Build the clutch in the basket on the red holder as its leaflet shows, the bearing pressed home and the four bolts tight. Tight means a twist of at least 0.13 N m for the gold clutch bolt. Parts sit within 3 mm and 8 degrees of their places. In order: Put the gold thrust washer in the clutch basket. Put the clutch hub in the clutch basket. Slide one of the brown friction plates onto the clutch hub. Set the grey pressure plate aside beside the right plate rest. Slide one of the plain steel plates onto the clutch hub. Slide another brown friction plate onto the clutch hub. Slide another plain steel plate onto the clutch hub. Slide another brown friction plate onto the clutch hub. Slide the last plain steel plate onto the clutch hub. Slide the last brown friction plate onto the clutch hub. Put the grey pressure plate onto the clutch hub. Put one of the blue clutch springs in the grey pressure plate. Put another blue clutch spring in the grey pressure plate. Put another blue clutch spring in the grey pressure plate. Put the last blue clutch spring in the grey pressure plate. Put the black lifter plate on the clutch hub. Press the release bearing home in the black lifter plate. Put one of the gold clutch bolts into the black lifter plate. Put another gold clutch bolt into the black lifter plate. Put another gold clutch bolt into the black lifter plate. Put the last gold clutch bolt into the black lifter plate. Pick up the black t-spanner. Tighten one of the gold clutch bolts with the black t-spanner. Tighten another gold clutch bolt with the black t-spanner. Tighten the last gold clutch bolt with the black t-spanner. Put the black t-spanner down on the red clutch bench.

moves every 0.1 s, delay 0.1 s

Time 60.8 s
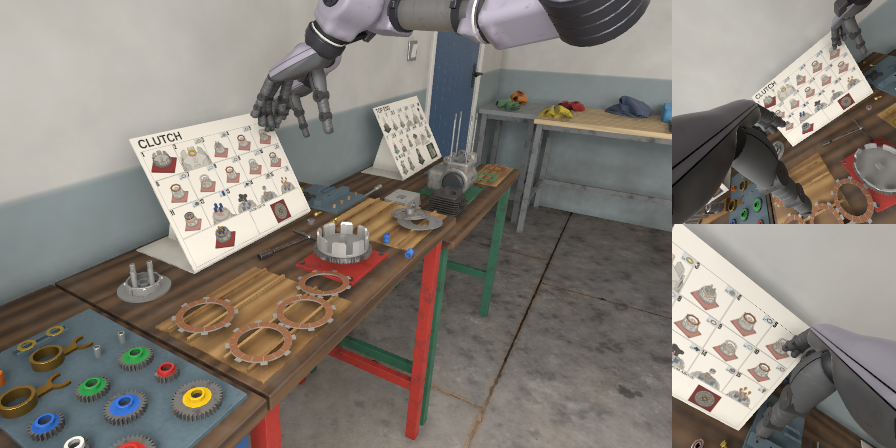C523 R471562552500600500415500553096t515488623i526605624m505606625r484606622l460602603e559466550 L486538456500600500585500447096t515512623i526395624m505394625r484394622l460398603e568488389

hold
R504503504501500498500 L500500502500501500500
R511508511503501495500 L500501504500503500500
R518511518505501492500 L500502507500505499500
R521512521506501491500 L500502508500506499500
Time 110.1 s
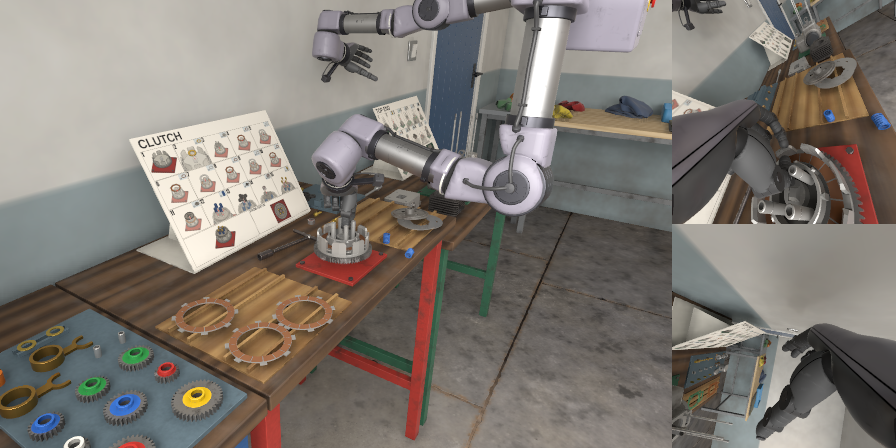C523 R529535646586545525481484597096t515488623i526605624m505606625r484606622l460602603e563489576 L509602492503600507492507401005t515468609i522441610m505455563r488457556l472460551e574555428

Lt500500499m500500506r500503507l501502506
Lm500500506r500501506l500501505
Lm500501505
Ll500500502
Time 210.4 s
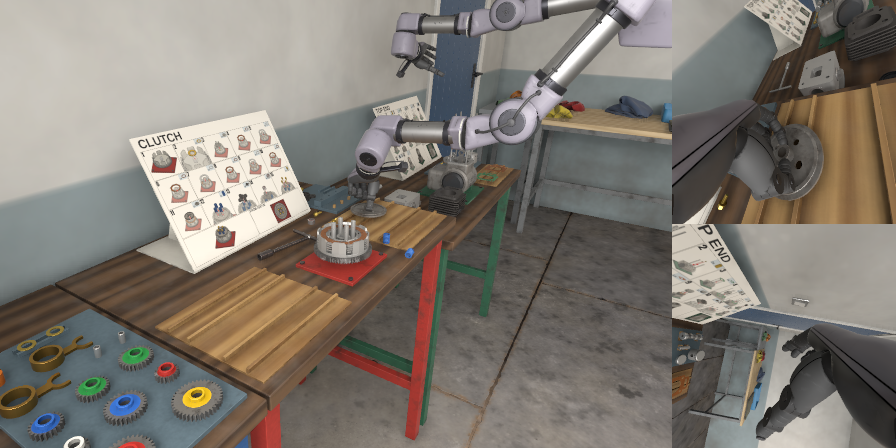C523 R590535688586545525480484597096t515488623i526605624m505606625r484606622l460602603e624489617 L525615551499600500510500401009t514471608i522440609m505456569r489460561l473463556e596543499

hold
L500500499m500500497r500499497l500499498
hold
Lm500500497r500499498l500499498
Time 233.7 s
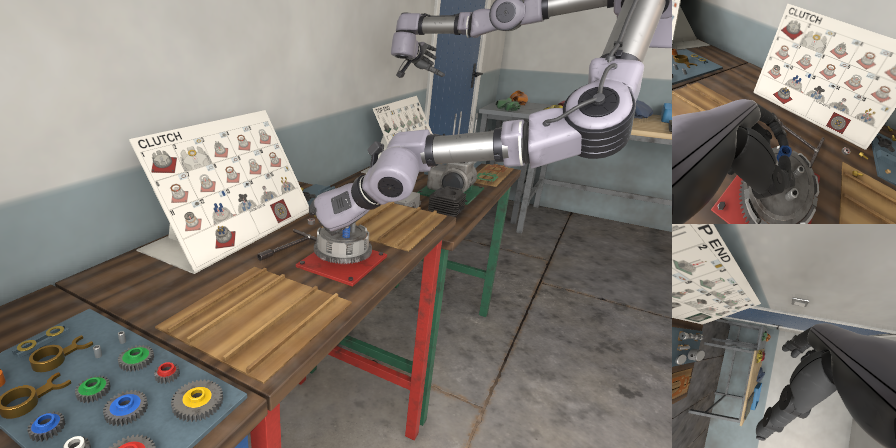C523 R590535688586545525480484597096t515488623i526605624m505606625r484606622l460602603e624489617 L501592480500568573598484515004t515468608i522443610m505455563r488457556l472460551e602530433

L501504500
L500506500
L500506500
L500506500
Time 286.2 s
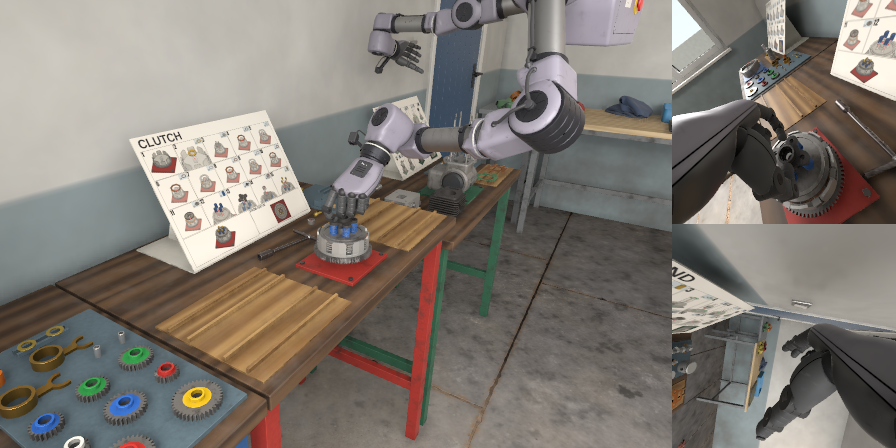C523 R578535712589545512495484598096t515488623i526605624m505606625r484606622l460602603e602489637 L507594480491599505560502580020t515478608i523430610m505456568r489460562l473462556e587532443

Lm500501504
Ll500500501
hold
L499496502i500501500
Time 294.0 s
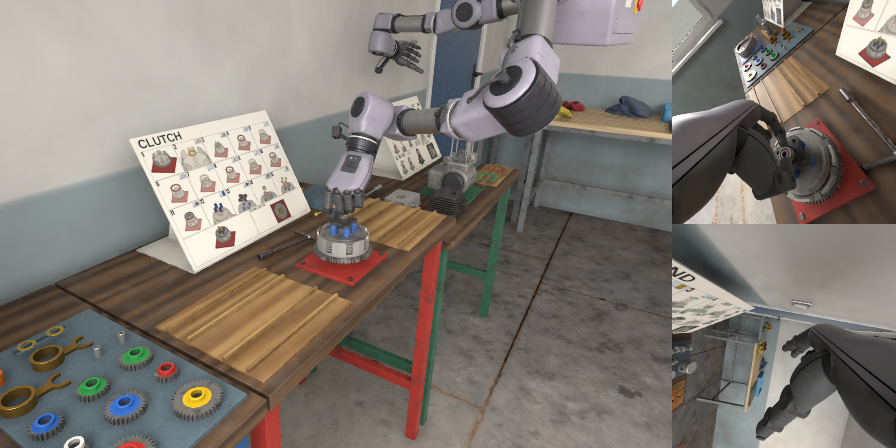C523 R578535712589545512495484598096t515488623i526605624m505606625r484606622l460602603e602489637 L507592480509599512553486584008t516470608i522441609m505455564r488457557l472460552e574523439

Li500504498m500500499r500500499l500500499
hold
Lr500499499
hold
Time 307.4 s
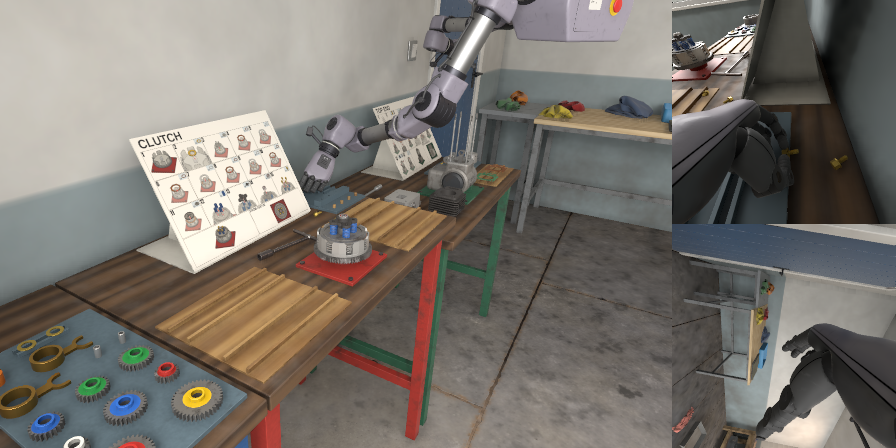C523 R647535775588545486524484596096t515488623i526605624m505606625r484606622l460602603e648489696 L477618591458589518518488598000t515466609i522445609m505456568r489460560l473462555e566548565

Lm500500497r500499497l500499498
L500501499
Lm500500497r500499498l500499498
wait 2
L500497499m500499499r500499499l500499499
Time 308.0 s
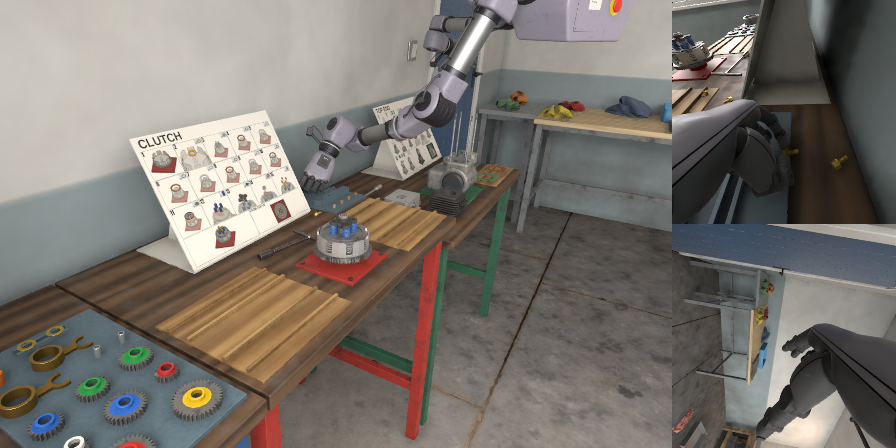C523 R647535775588545486524484596096t515488623i526605624m505606625r484606622l460602603e648489696 L477618590458589518518488598001t515466609i522445609m505456564r488458557l473461552e566548565

L500492500
L500485500
L500479500
L500474500
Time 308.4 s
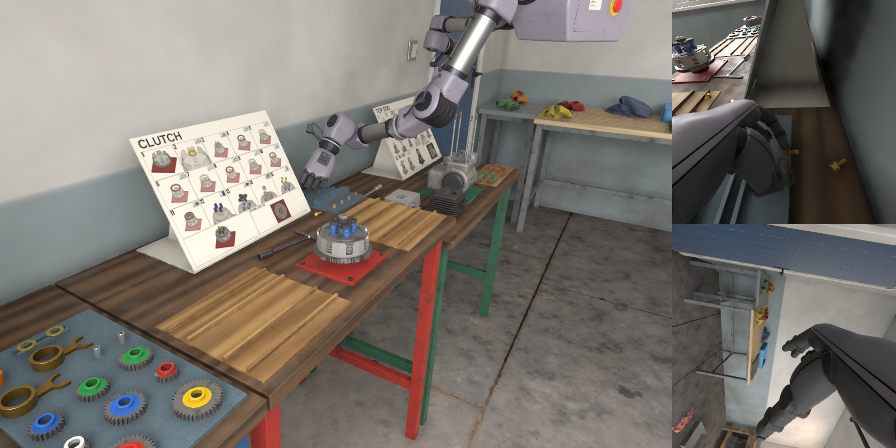C523 R647535775588545486524484596096t515488623i526605624m505606625r484606622l460602603e648490696 L477615590458589518518488598001t514466609i522445610m505455563r488457556l472460551e566547562

L500473500
L499475501
L499482500
L500490500
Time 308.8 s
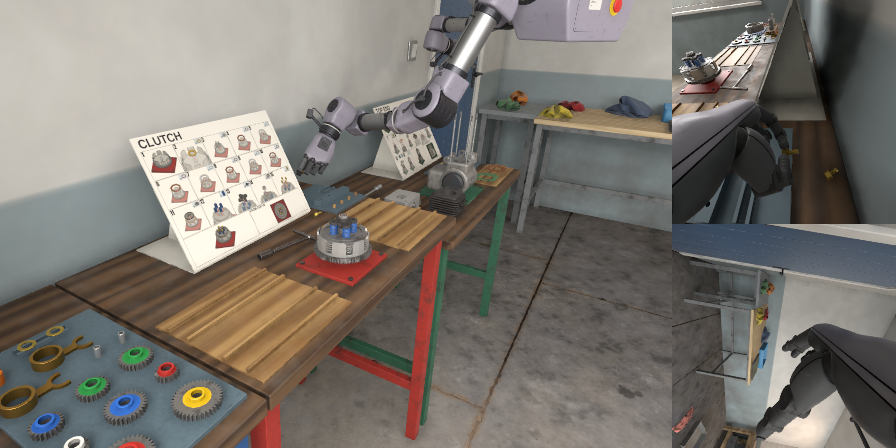C523 R647535775588545486524484596096t515488623i526605624m505606625r484606622l460602603e648489696 L477603590458589518518488598001t514466609i522445610m505455563r488457556l472460551e565546557

L500496500
hold
hold
B499500500
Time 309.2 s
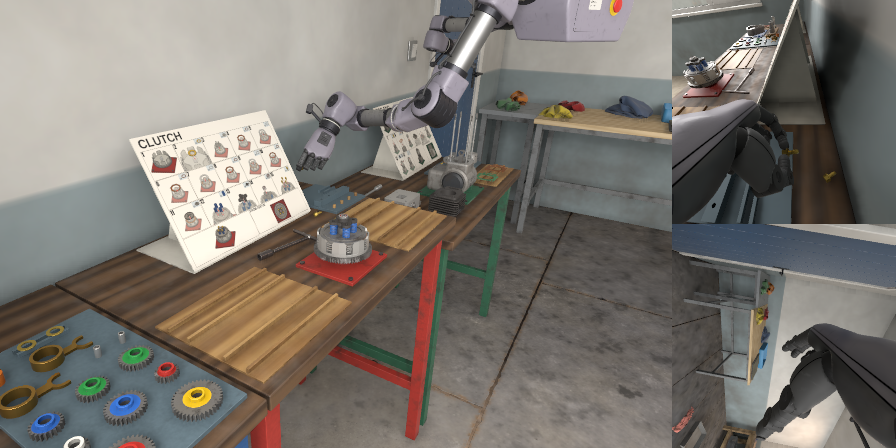C523 R647535775588545486524484596096t515488623i526605624m505606625r484606622l460602603e648489696 L477601590458589518518488598001t514466609i522445610m505455563r488457556l472460551e564546556

B493496500
Lt503492496 B484491499
B479489498
B484491499
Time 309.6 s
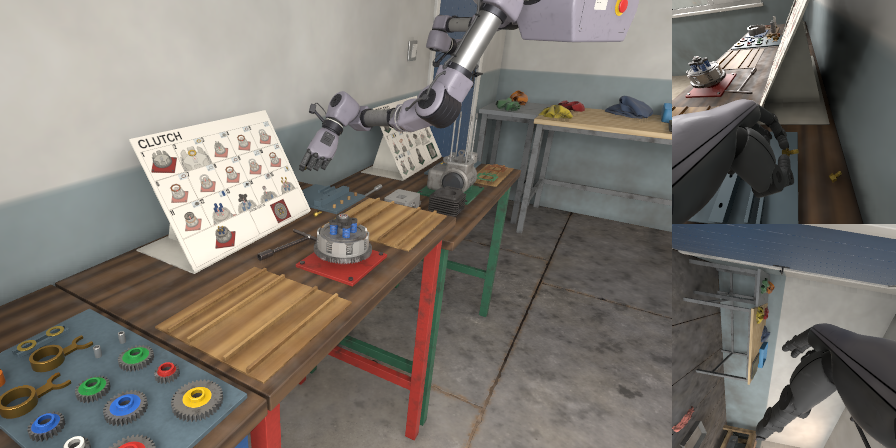C523 R651535773588545486524484596096t515488623i526605624m505606625r484606622l460602603e651489695 L480600588458589518518488598001t515466609i522445610m505455563r488457556l472460551e567546554

L499500500500501500500
L496498503
L498498502500500500500
L501500499
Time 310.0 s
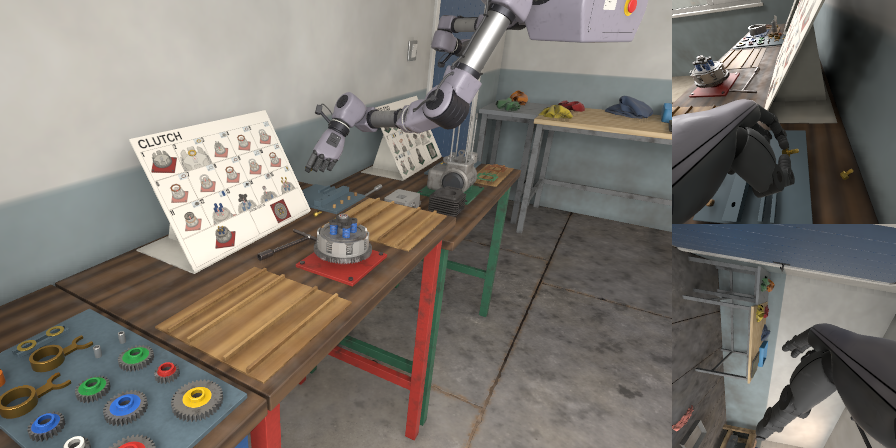C523 R654535771588545486524483596096t515488623i526605624m505606625r484606622l460602603e655489692 L483600587459589519519488598001t515466609i522445610m505455563r488457556l472460551e571546552

hold
hold
L503498491494505499500
L507495480488510498500
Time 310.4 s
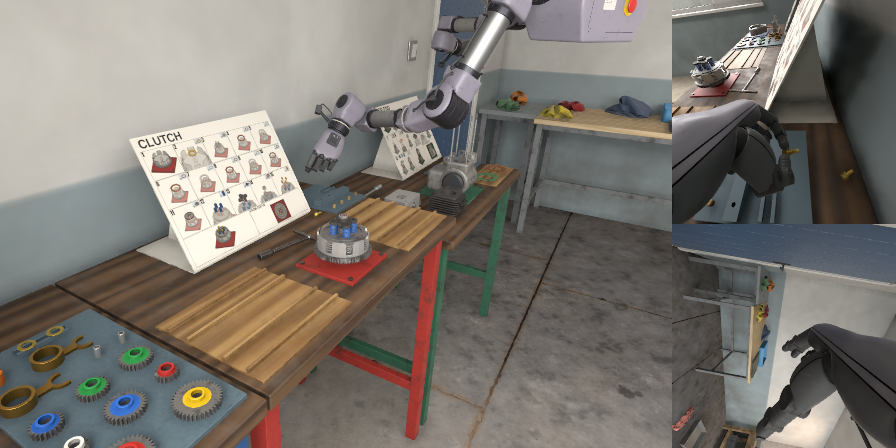C523 R654535771588545485524484596096t515488623i526605624m505606625r484606622l460602603e655489692 L484600587459589518519489598001t515466609i522445610m505455563r488457556l472460551e571546552

L509493467481513497500
L509492457476515496500
L509491452474515495500
L508490449472515495500
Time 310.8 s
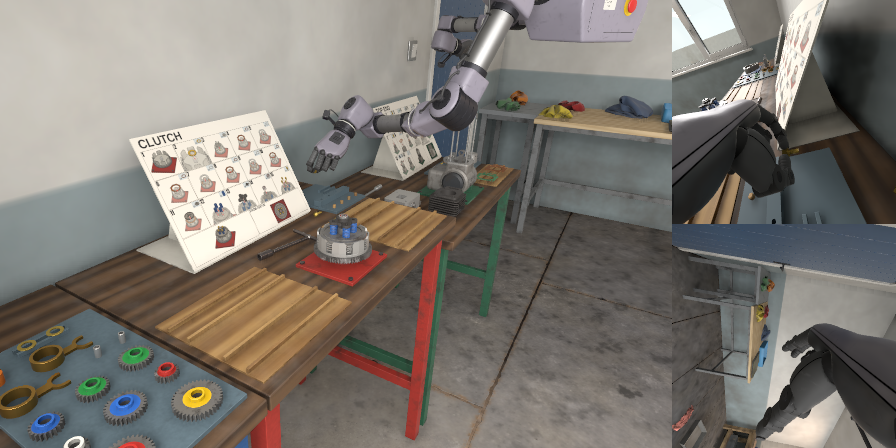C523 R655535771588545485524484596096t515488623i526605624m505606625r484606622l460602603e655489692 L488598571466594498539516591001t515466609i522445610m505455563r488457556l472460551e574544542

L507490449472513494500
L506490448472511493500
L505490448472510493500
L504491449472510493500
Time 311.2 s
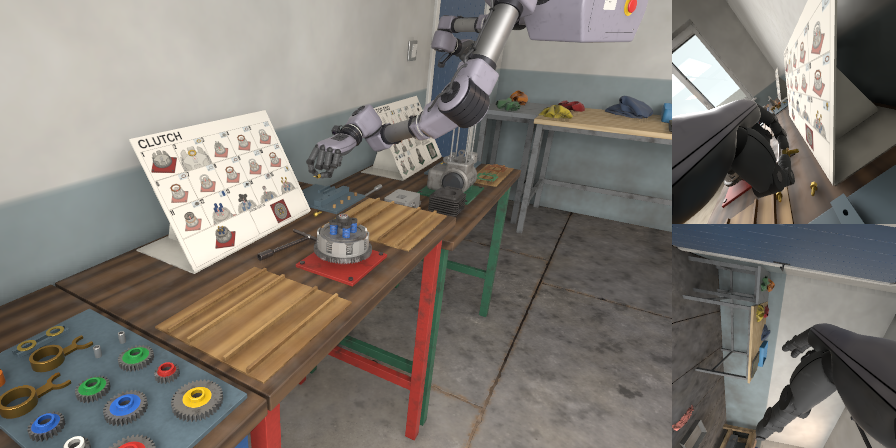C523 R655535771588545485524484596096t515488623i526605624m505606625r484606622l460602603e655489692 L491593547471589465557545568001t515466609i522445610m505455563r488457556l472460551e575539527

L505491449472509491500
L506492449471508490500
L506494449472507488500
L508496449473506486500
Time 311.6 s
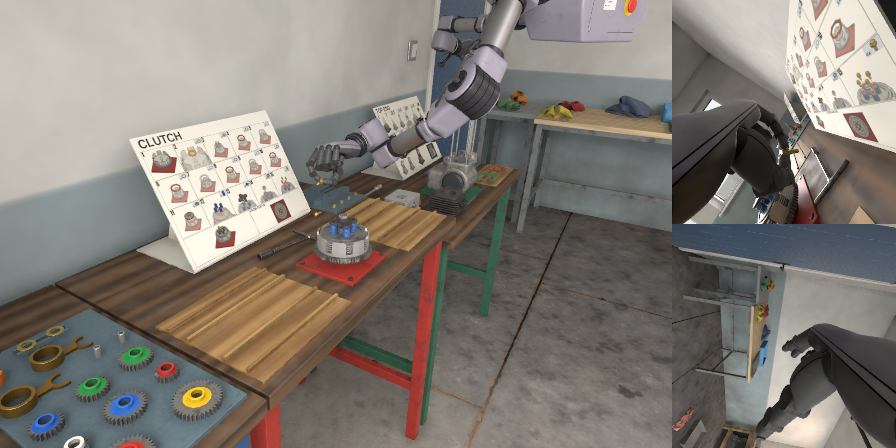C523 R655535771588545485524484596096t515488623i526605624m505606625r484606622l460602603e655489692 L493588523476571434572559536001t515466609i522445610m505455563r488457556l472460551e576532516

L510497448474505485500
L512499448474504484500
L515502450476503482500
L516504454480502482500
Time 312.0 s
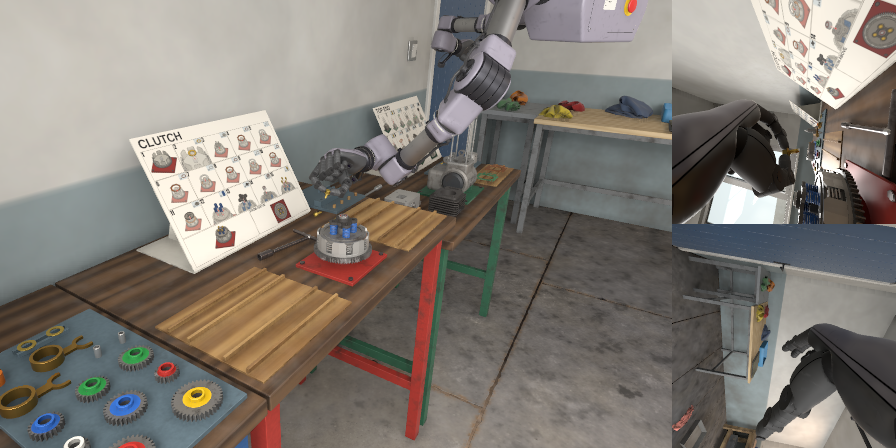C523 R655535771588545485524484596096t515488623i526605624m505606625r484606622l460602603e655489692 L498587500484544412587548509001t515466609i522445610m505455563r488457556l472460551e578525507

L514504463485500486500
L512503473489500489500
L507502487494500494500
L502501496
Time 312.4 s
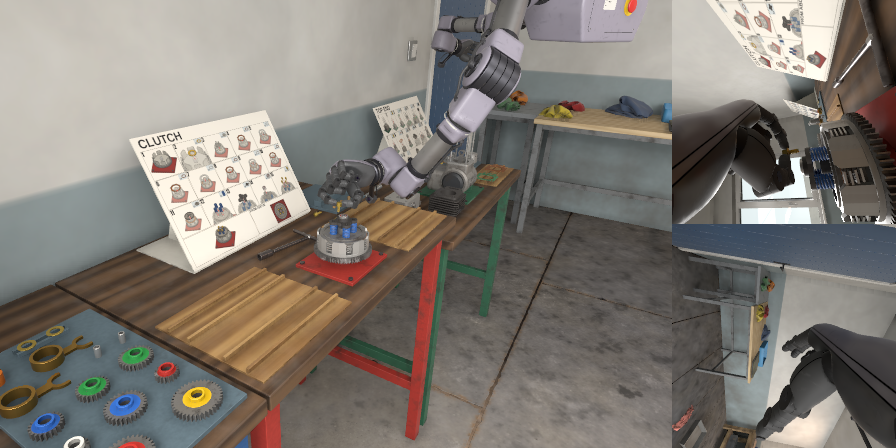C523 R655535771588545485524484596096t515488623i526605624m505606625r484606622l460602603e655489692 L504587485490527404595530499001t515466609i522445610m505455563r488457556l472460551e581522503

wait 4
L500500501
hold
L500500501
hold
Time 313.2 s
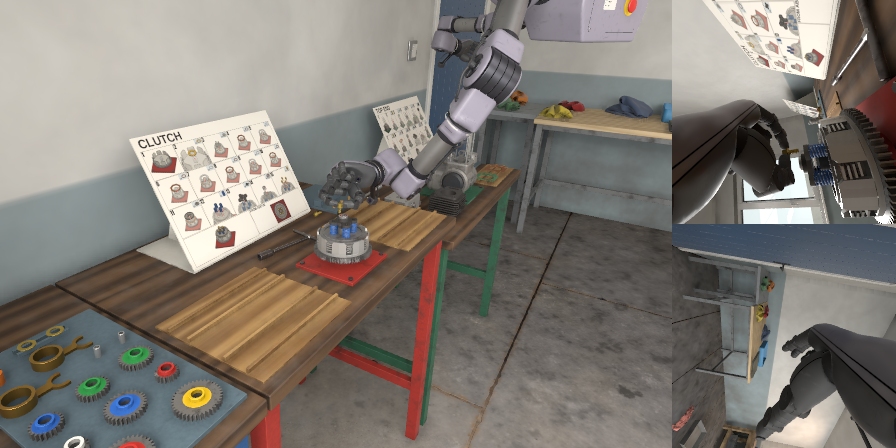C523 R655535771588545485524484596096t515488623i526605624m505606625r484606622l460602603e655489692 L504587485491527404595530499001t515466609i522445610m505455563r488457556l472460551e582522503

hold
hold
L500500499501499498500
L500499499502497495500
L500500499502496495500
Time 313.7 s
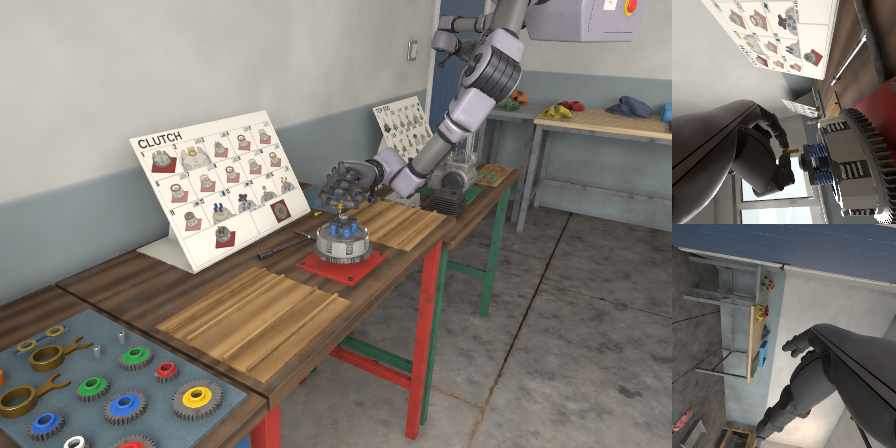C523 R655535771588545485524484596096t515488623i526605624m505606625r484606622l460602603e655489692 L505588485492528404596528501001t515466609i522445610m505455563r488457556l472460551e581522503

L499502499
L500504500501499499500
L500504500
L500504500
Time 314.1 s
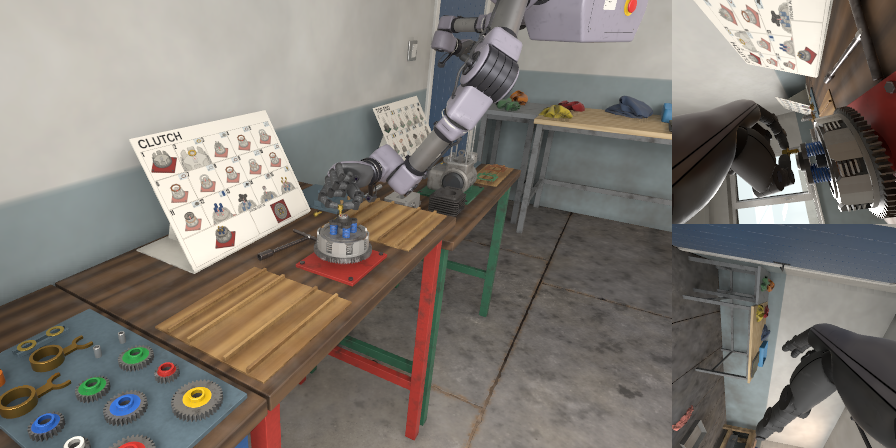C523 R655535771588545485524484596096t515488623i526605624m505606625r484606622l460602603e655489692 L505589485497530405597524504001t515466609i522445610m505455563r488457556l472460551e580521503

L500505500
L500506500
L500505500
L500504500
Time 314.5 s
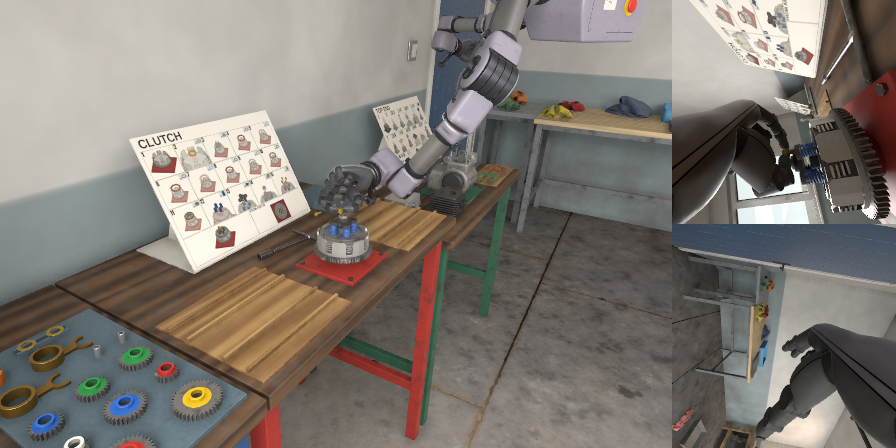C523 R655535771588545485524484596096t515488623i526605624m505606625r484606622l460602603e655489692 L505591484497530405597524504001t515466609i522445610m505455563r488457556l472460551e581523504

hold
hold
hold
hold
hold
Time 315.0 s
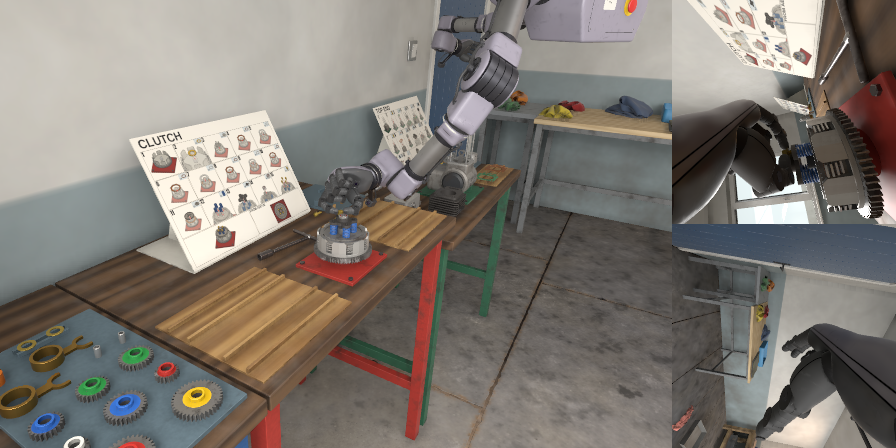C523 R655535771588545485524484596096t515488623i526605624m505606625r484606622l460602603e655489692 L505591484497530405597524504001t515466609i522445610m505455563r488457556l472460551e581524505

hold
L499499500
hold
hold
hold
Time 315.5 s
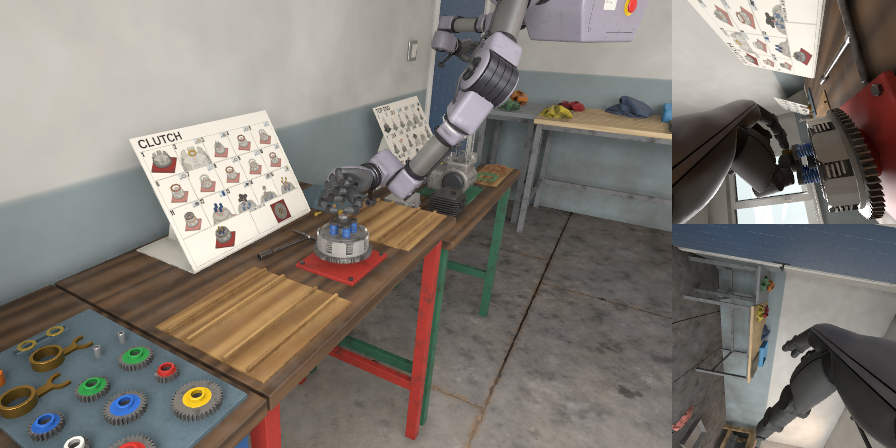C523 R655535771588545485524484596096t515488623i526605624m505606625r484606622l460602603e655489692 L505591484497530405597524504001t515466609i522445610m505455563r488457556l472460551e581524505

Lt501496498i500503499
Lt501500500i500501500
Lt500501500i500499500
Lt500501500
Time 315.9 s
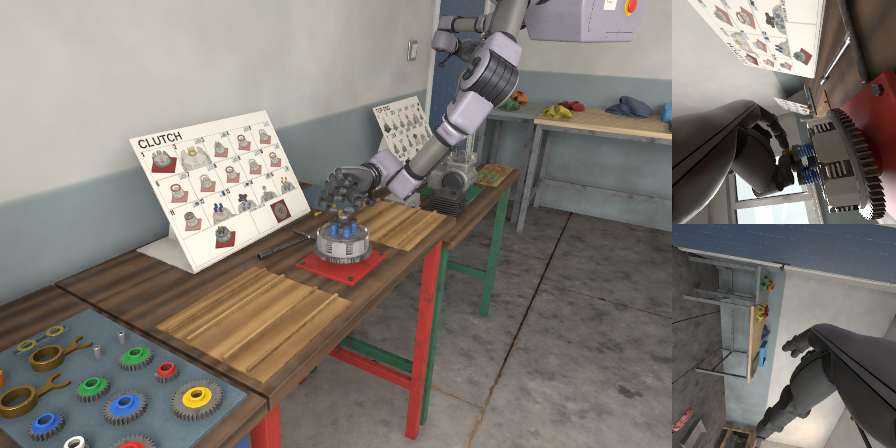C523 R655535771588545485524484596096t515488623i526605624m505606625r484606622l460602603e655489692 L504591484496530405597524504002t515466609i522445610m505455563r488457556l472460551e581524505

Lt500501500i500498500
Lt500502500i500498500
Lt500505500i500495500m500500501
Lt500504500i500494500m500501505r500502505l500501504
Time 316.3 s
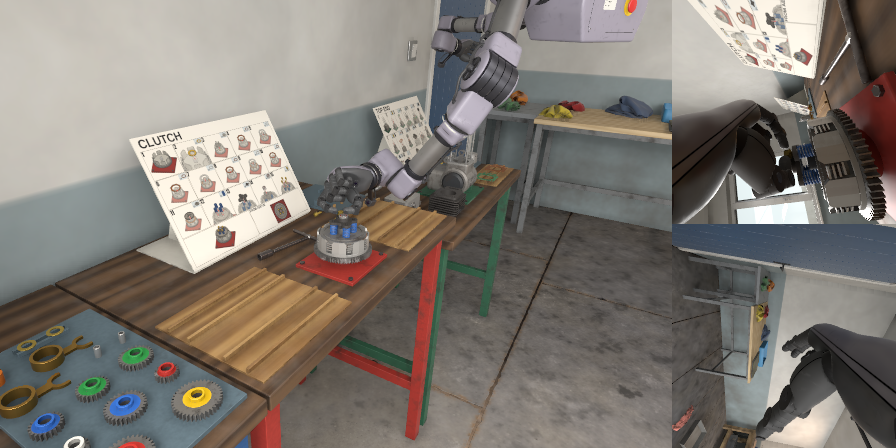C523 R655535771588545485524484596096t515488623i526605624m505606625r484606622l460602603e655489692 L504591484496530405597525504005t515468609i522443610m505455563r488457556l472460551e581524505

Lt500502500m500502507r500501505l501502505
Lt500499500m500501508r500500506l501502506
Lm500500506r500501505l500501504
Lr500501505l500500503
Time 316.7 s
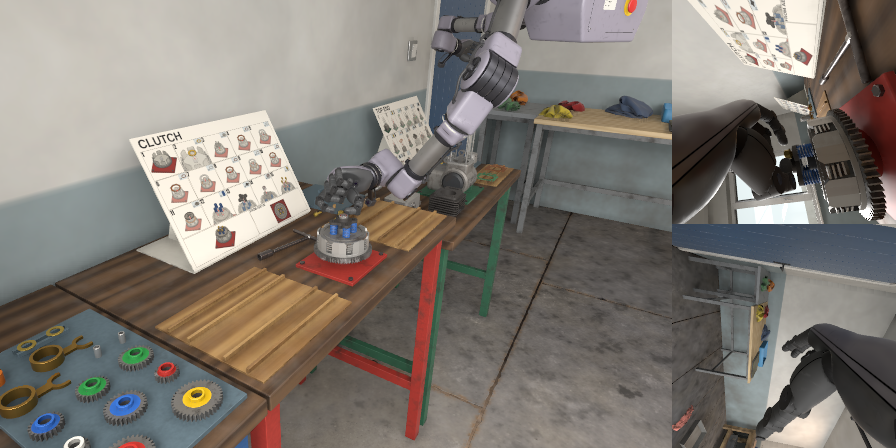C523 R655535771588545485524484596096t515488623i526605624m505606625r484606622l460602603e655489692 L504591484496530405597525504009t515471609i522437610m505457571r488458562l473462557e581524505

Lm500500502r500501503
hold
Lm500500501
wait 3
L501500500
hold
hold
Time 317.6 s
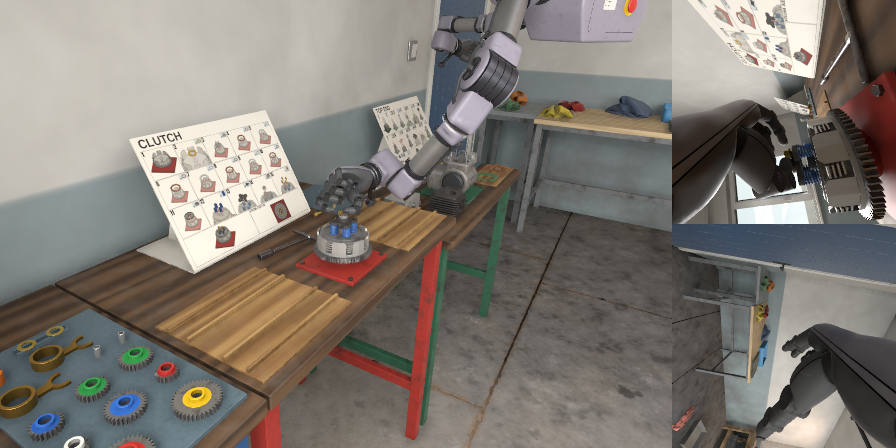C523 R655535771588545485524484596096t515488623i526605624m505606625r484606622l460602603e655489692 L505591484496530405597524504009t515470609i522437610m505457574r489460565l473462559e581524505

hold
L500493504
L500485508
L500479509
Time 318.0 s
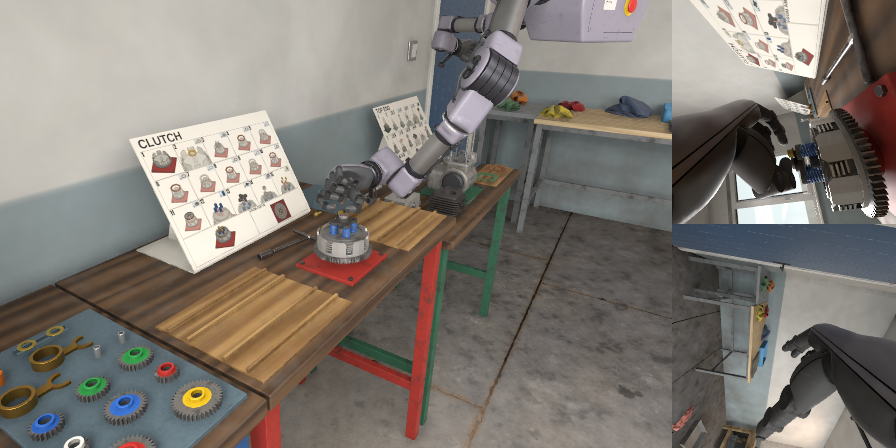C523 R655535771588545485524484596096t515488623i526605624m505606625r484606622l460602603e655489692 L505589486496530405597525504009t515470609i522437610m505457574r489460565l473462559e581523504

L500480508
L500487505
hold
hold
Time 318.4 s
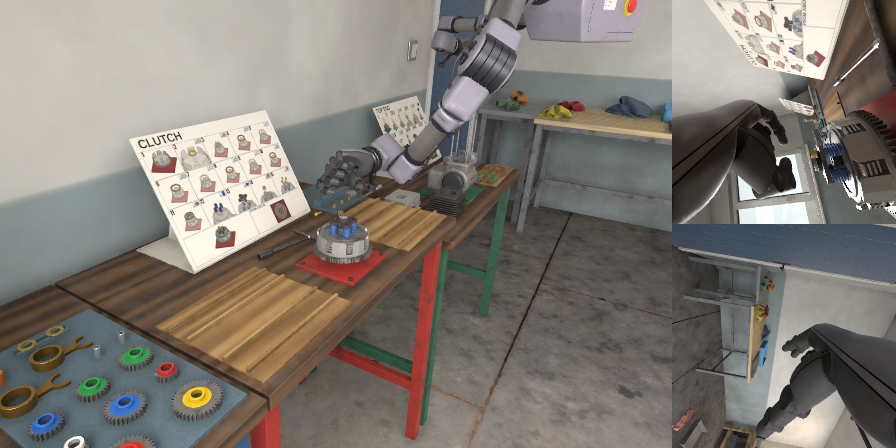C523 R654535771588545485524484596096t515488623i526605624m505606625r484606622l460602603e655489692 L505582488496531405597524504009t515470609i522437610m505457574r489460565l473462559e577516500

hold
L500500500 B504502500
B515507500
B527513500
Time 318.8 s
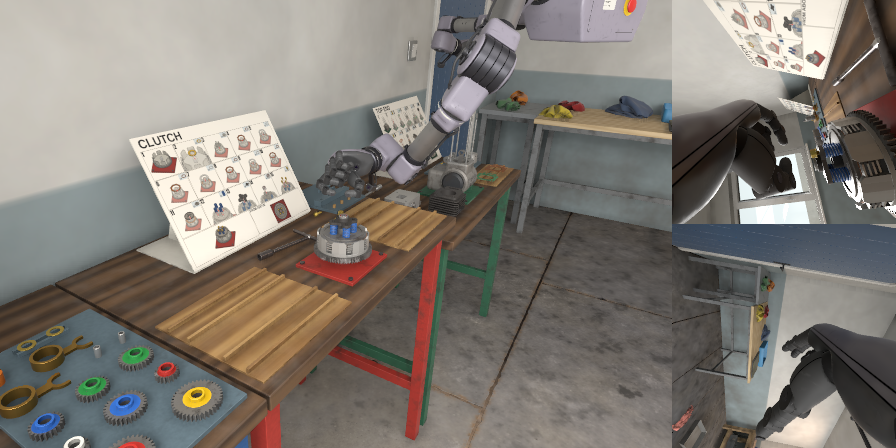C523 R654535771588545485524484596096t515488623i526605624m505606625r484606622l460602603e654489693 L504583489497530405597524504009t515470609i522437610m505457574r489460565l473462559e577516501

B532515499
B528513499
B514507500
hold
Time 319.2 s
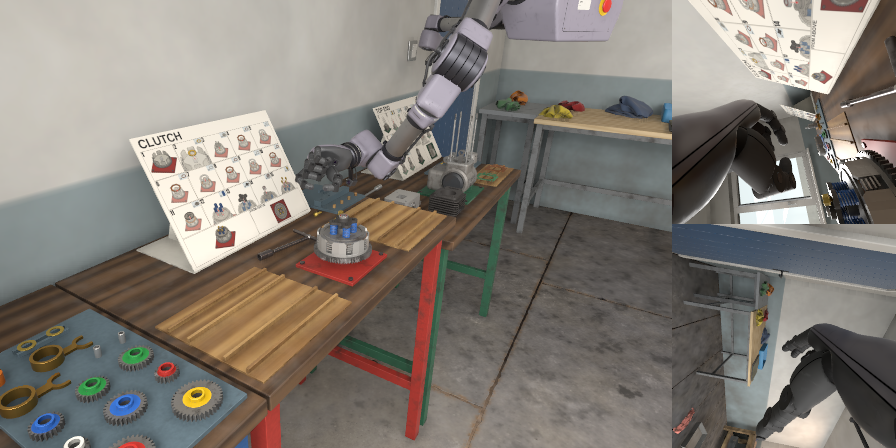C523 R642535779588545485524483596096t515488623i526605624m505606625r484606622l460602603e644489700 L492582497496530405597525504009t515470609i522437610m505457574r489460565l473462559e566516508

hold
hold
hold
hold
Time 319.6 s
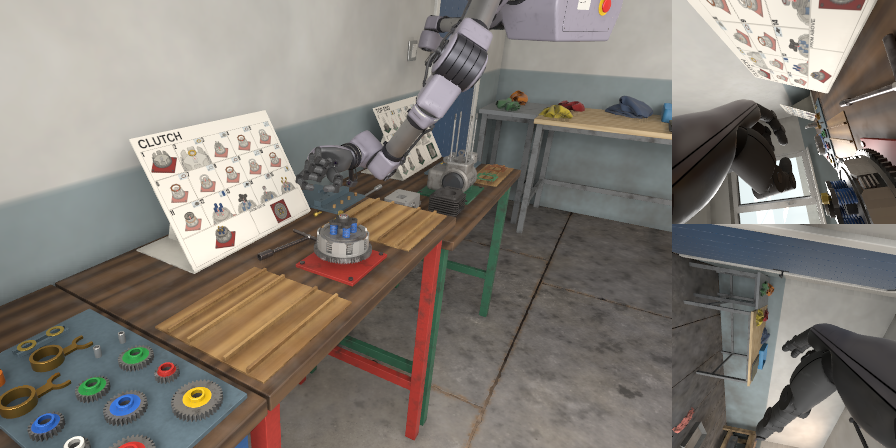C523 R643535779588545485524484596096t515488623i526605624m505606625r484606622l460602603e643490700 L493583496496530405597524504009t515470609i522437610m505457574r489460566l473462559e565516508

hold
L499504510505499504500t500503500i500497500
L497509522510497509500t501506500i501494500
L497513536515496513500
